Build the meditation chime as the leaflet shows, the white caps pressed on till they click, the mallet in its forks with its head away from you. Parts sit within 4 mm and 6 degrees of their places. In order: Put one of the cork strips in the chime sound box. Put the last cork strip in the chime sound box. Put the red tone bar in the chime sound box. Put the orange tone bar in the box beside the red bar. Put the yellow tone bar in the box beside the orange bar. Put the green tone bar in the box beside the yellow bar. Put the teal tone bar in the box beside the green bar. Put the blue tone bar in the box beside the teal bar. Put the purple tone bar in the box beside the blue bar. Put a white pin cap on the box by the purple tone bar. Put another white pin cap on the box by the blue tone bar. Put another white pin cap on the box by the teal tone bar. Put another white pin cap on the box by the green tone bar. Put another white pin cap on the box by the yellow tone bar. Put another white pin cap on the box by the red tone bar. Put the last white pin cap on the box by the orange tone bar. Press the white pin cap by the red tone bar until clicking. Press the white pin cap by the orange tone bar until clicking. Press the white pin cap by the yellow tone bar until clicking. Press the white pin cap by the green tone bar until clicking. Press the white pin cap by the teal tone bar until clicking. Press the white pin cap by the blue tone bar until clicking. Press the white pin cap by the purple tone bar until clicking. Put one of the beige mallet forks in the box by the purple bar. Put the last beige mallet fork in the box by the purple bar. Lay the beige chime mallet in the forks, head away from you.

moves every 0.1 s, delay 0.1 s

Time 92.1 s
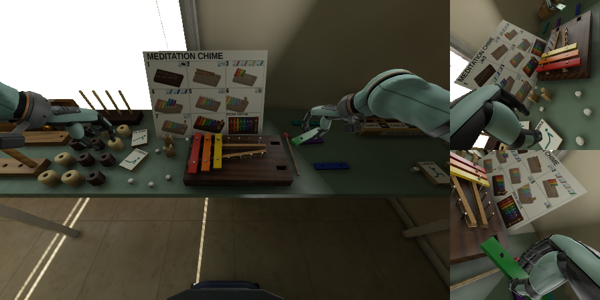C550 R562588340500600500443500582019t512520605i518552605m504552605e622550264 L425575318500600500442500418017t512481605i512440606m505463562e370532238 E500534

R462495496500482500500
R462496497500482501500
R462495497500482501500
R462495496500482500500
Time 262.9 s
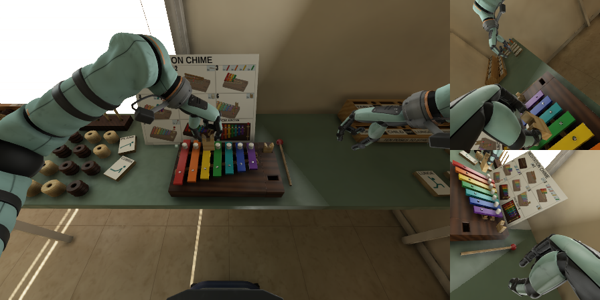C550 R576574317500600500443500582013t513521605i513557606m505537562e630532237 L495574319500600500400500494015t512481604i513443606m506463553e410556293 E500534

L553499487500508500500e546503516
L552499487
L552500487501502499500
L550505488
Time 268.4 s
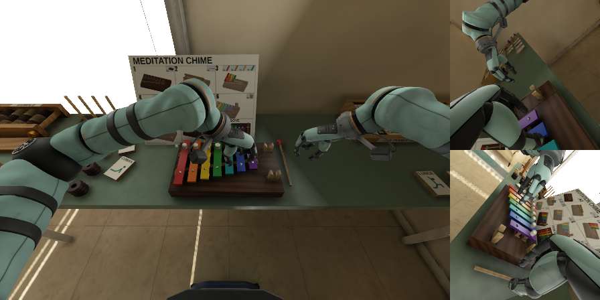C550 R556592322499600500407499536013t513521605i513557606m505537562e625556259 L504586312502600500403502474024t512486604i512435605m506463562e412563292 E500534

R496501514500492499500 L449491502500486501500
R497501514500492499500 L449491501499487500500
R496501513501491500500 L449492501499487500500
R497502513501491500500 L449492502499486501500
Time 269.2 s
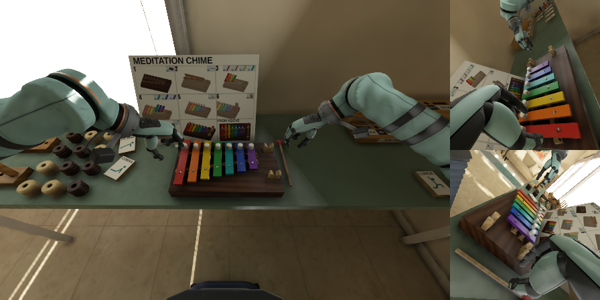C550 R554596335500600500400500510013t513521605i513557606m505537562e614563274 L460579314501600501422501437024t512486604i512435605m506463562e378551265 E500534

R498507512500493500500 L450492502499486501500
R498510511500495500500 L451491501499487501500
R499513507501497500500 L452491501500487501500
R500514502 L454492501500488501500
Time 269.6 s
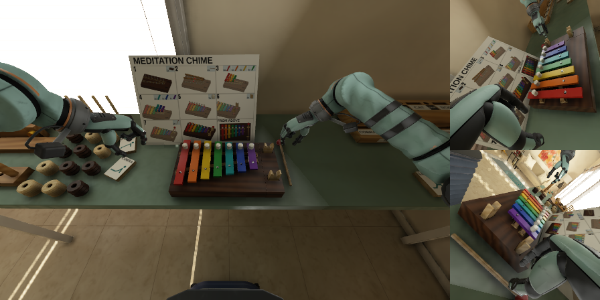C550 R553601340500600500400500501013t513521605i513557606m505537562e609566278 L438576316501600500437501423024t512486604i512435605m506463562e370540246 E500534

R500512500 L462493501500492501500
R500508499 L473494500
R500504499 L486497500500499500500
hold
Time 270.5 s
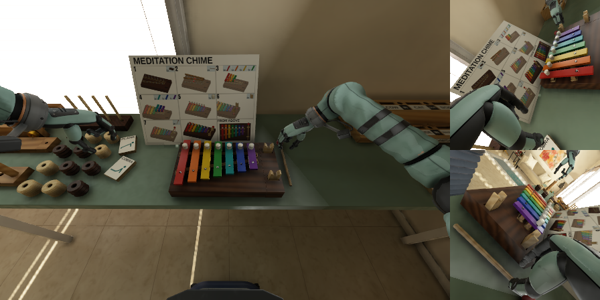C550 R553605340500600500400500501013t513521605i513557606m505537562e609569278 L425574316500600500443500418024t512486604i512435605m506463562e369532237 E500534

R499498499 L501499498
L502499498
L501499498
hold
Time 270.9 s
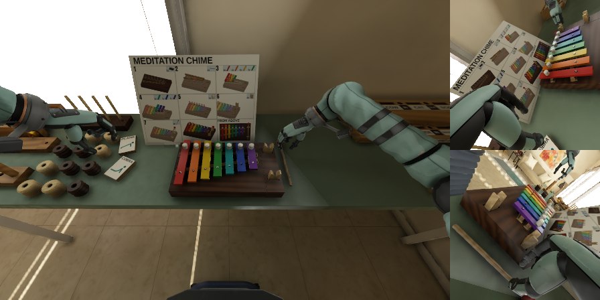C550 R553605340500600500400500501013t513521605i513557606m505537562e609569278 L425575316500600500443500418024t512486604i512435605m506463562e369532237 E500534

hold
R500506500
R500512501
R500514501499500500500
R501513500
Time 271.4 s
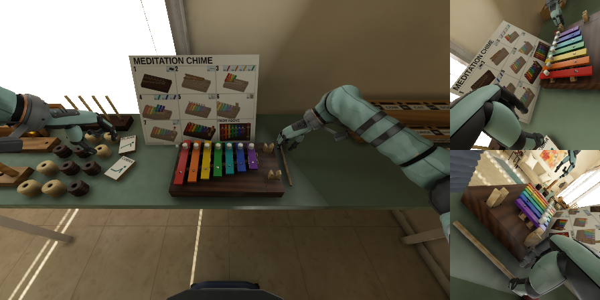C550 R553609341500600500400500501013t513521605i513557606m505537562e607571278 L425575316500600500443500418024t512486604i512435605m506463562e369532237 E500534

R501510499
R501507499
hold
hold
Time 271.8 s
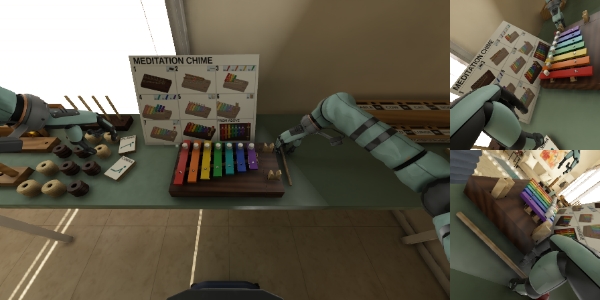C550 R553614341500600499400500501013t513521605i513557606m505537562e607573278 L425575316500600500443500418024t512486604i512435605m506463562e369532237 E500534

hold
Rt500505500i500493500
R500499498
Rt500505500i500493500
Rt500505500i501493500
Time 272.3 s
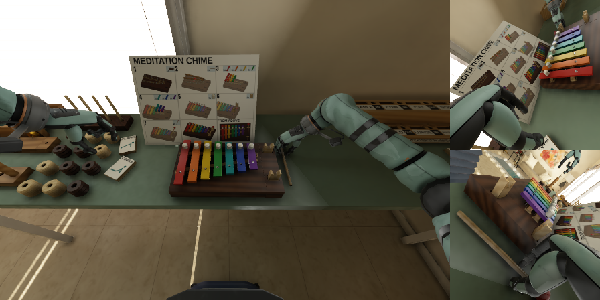C550 R553614341500600499400500501007t513525605i513551606m505537562e607573278 L425575316500600500443500418024t512486604i512435605m506463562e369532237 E500534

Rt500505500i501493500
Rt500505500i501493499
Rt500505500
Rt500503499i500494498
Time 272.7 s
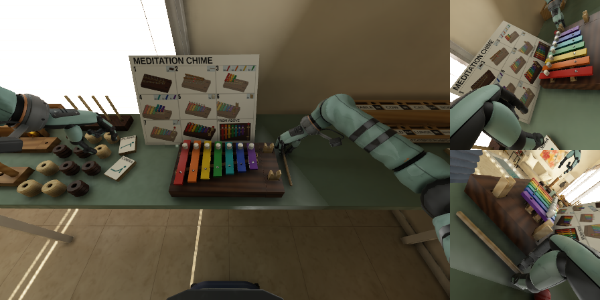C550 R553614341500600499400500501000t513529605i514546606m505537562e607573278 L425575316500600500443500418024t512486604i512435605m506463562e369532237 E500534

Rt500508497i501491497m500500498
Rt501510496i502489496m500500497
hold
Rt502511496i502489496m500500497
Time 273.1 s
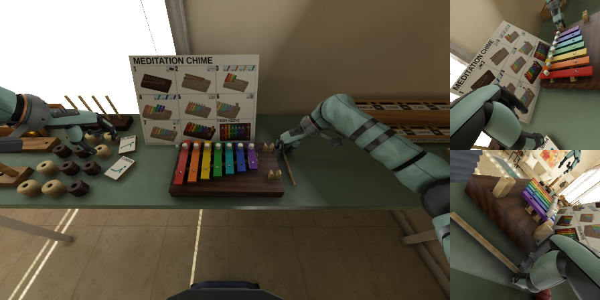C550 R553614341500600499400500501000t512530604i514544606m505537560e607573278 L425575316500600500443500418024t512486604i512435605m506463562e369532237 E500534

Rt501510497
Rm500500497
hold
R500489499
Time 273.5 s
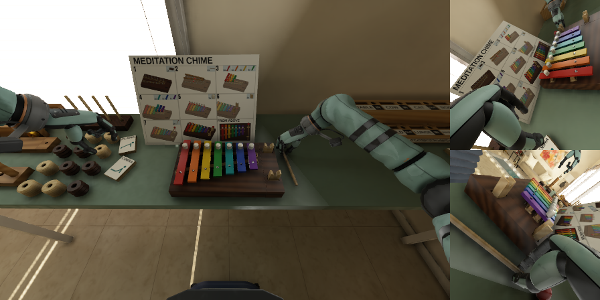C550 R553614341500600499400500501000t512530604i514543606m505537557e607573278 L425575316500600500443500418024t512486604i512435605m506463562e369532237 E500534

R500474499t502510497m500500498
R494462496
R483456491498500500500
R472460485497499500500i501491497m500500498
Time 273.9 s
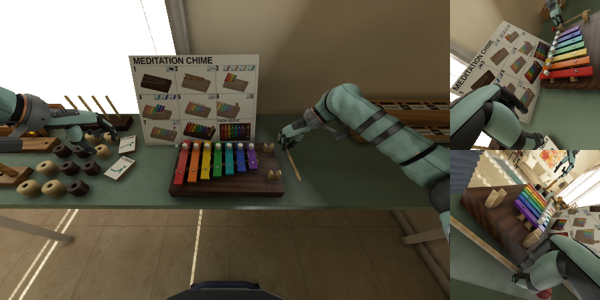C550 R551602340500600499400500502000t512530604i514543605m505537555e608566279 L425575316500600500443500418024t512486604i512435605m506463562e369532237 E500534

R463471481497499500500
R466488483497500500500
R479507489
R492513494499500501500
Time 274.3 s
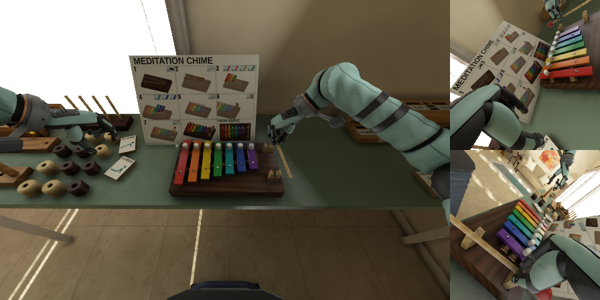C550 R537593333501600495400501501000t512529604i514543605m505537553e605564283 L425575316500600500443500418024t512486604i512435605m506463562e370532237 E500534

R498507497
hold
R501499499
hold
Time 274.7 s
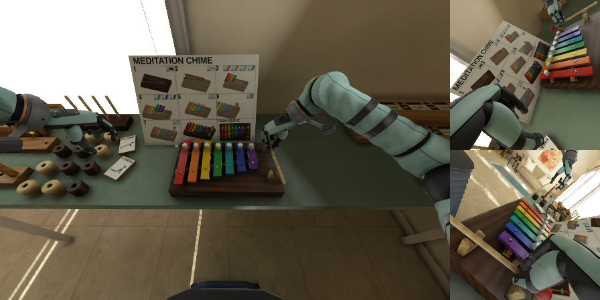C550 R535596332500600494400500501000t512529605i514543605m505537553e604565282 L425575316500600500443500418024t512486604i512435605m506463562e369532237 E500534

hold
R501499499500501500500
R501499500501506500500
R501499500502511500500
R501501499502508500500
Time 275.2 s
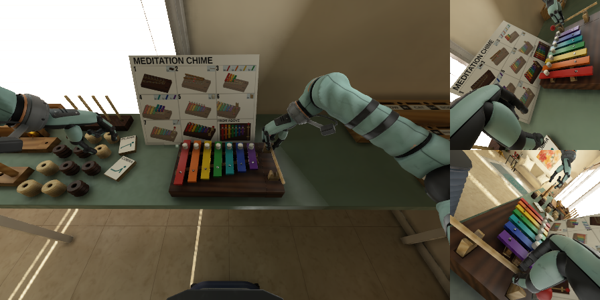C550 R535597333500600495400500507000t512529605i514543605m505537553e606565281 L425575316500600500443500418024t512486604i512435605m506463562e369532237 E500534

R501503499501503500500
R500503499
R500503499
R501504499
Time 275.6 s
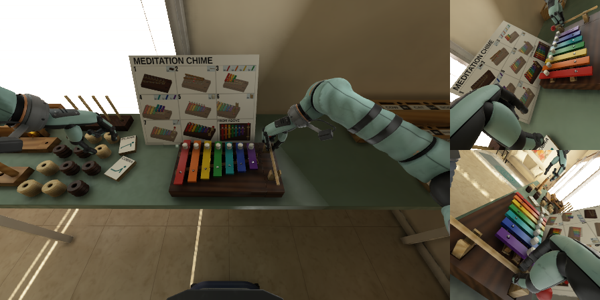C550 R535598333500600496401500512000t512529605i514543605m505537553e607566280 L425575316500600500443500418024t512486604i512435605m506463562e369532237 E500534

R501504499t503511496m500501500
R500503499
R500502499
R500501499
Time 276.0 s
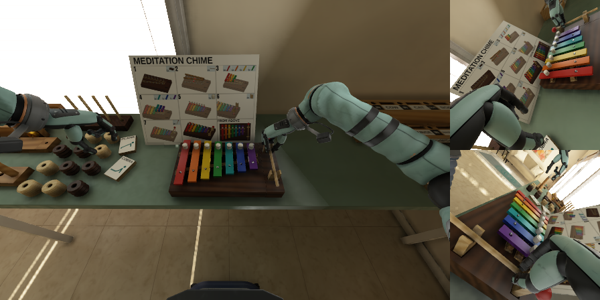C550 R535601333500600496401500512000t513529604i514543605m505538553e607567280 L425575316500600500443500418024t512486604i512435605m506463562e369532237 E500534

hold
hold
Rt502509498i501494498
Rt500503499i500498499
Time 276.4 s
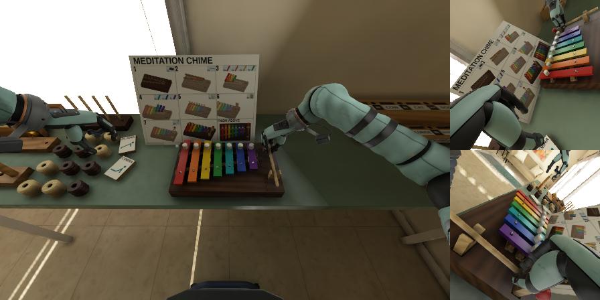C550 R535601333500600496401500512000t513529604i514542605m505538553e607568280 L425575316500600500443500418024t512486604i512435605m506463562e369532237 E500534

Rt500499500i500501500
Rt500499500
Rt501499500i500503501
Rt500499500i499504501
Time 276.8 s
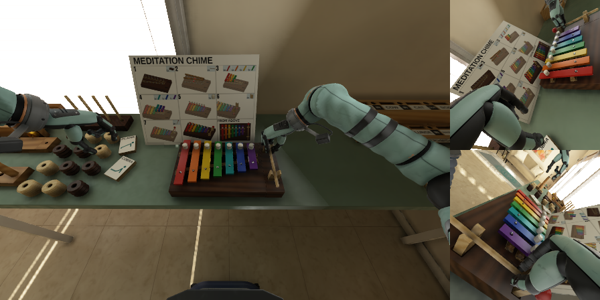C550 R535601333500600496401500512002t513526605i514542605m505538553e607568280 L425575316500600500443500418024t512486604i512435605m506463562e369532237 E500534

Rt500496499i498512501m500500501
Rt500494499i498515500m500499504
Rt500496500i499512500m500498506
Rt500499500
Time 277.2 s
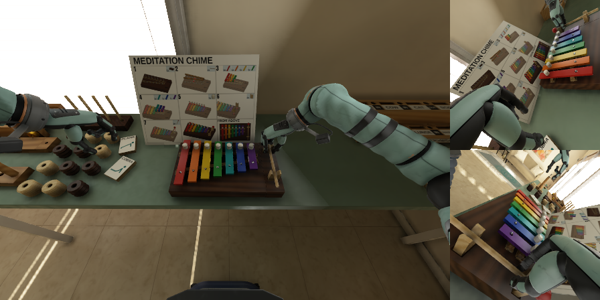C550 R535601333500600496401500512010t513522604i513552607m505537555e607568280 L425575316500600500443500418024t512486604i512435605m506463562e369532237 E500534

Rt500502500i500501499m500499504
Rt500503500
R501498499t500499500i500501499m500500502
R501495499t500493500i500507499m500500502
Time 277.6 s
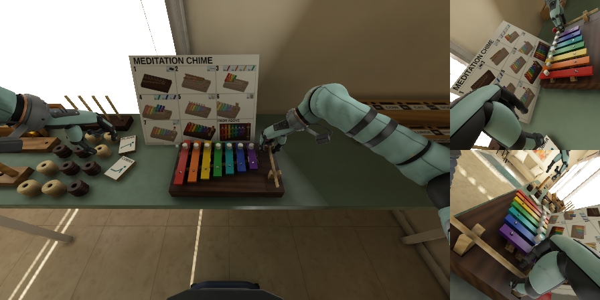C550 R535601333500600496401500512010t513523604i513556605m506536560e607568280 L425575316500600500443500418024t512486604i512435605m506463562e369532237 E500534

R500492499t500487500i500513500
R500489499t500487500i500513500m500501501
R501487499
R501486499
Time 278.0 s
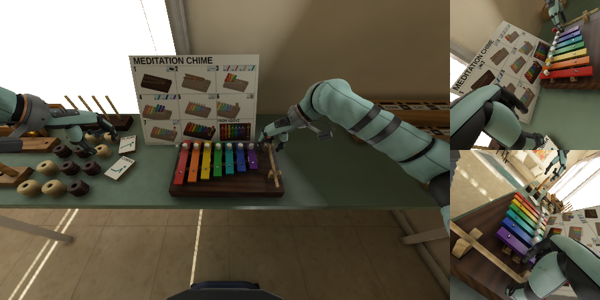C550 R535597333500600496401500512030t513510604i513569605m506536562e607565280 L425575316500600500443500418024t512486604i512435605m506463562e369532237 E500534

R502486499
R507483500500503500500
R514479501500508500500
R520479502501513500500
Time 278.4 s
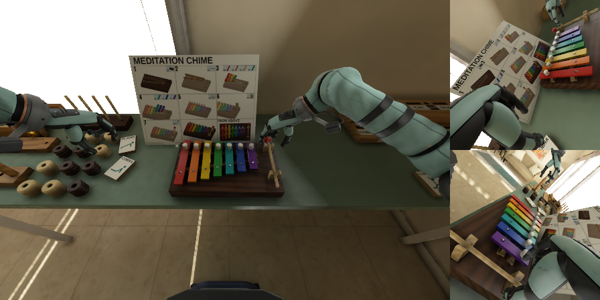C550 R539590333500600496402500518033t513508604i513570605m506537562e609561279 L425575316500600500443500418024t512486604i512435605m506463562e370532237 E500534

R523481502501516500500
R525483503501517500500
R525483503501517500500
R524483503501518499500
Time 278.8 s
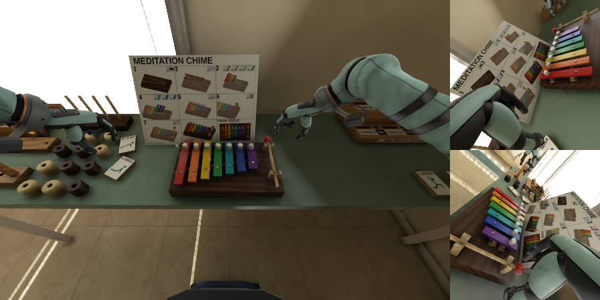C550 R549582335499600498410500543033t513508604i513570605m506537562e616555273 L425575316500600500443500418024t512486604i512435605m506463562e369532237 E500534

R524483503501518499500
R525483503501518499500
R525483503501517499500
R523484503500514500500
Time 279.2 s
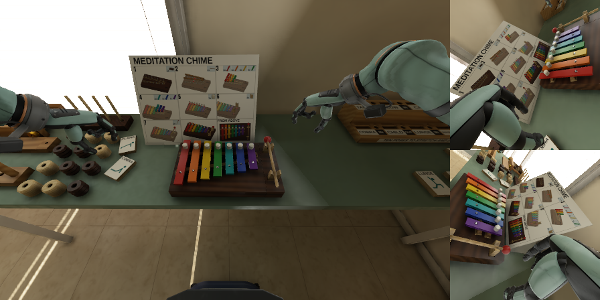C550 R560575337500600500425500566033t513508604i513570605m506537562e621548266 L425575316500600500443500418024t512486604i512435605m506463562e369532237 E500534

R520486502500511500500
R511491501501506500500
hold
hold
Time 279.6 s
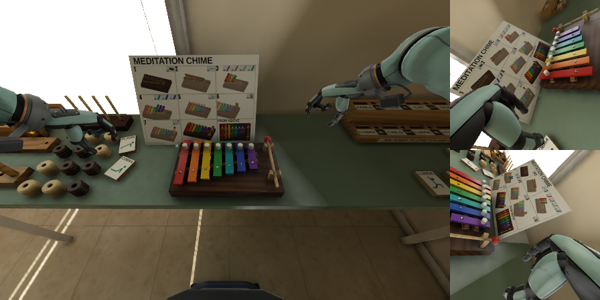C550 R565572338500600500432499573033t513508604i513570605m506537562e623546263 L425575316500600500443500418024t512486604i512435605m506463562e369532237 E500534

R500499499
hold
hold
hold
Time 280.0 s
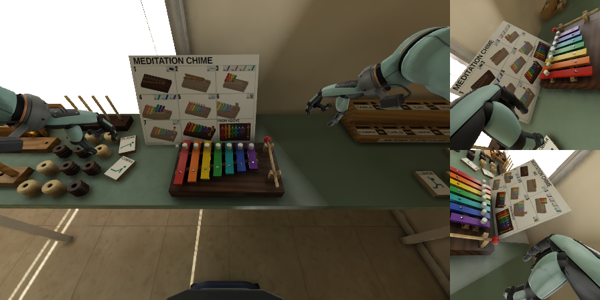C550 R565572338500600500432499573033t513508604i513570605m506537562e623546263 L425575316500600500443500418024t512486604i512435605m506463562e369532237 E500534

hold
hold
hold
hold
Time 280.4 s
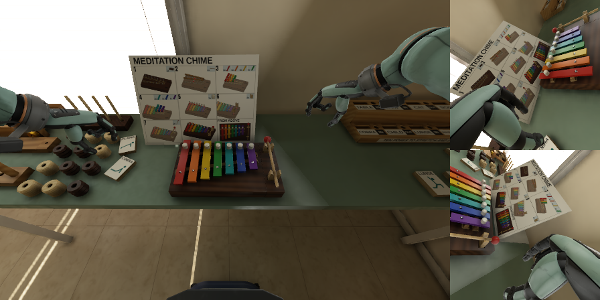C550 R565572338500600500432500573033t513508604i513570605m506537562e623546263 L425575316500600500443500418024t512486604i512435605m506463562e369532237 E500534

done
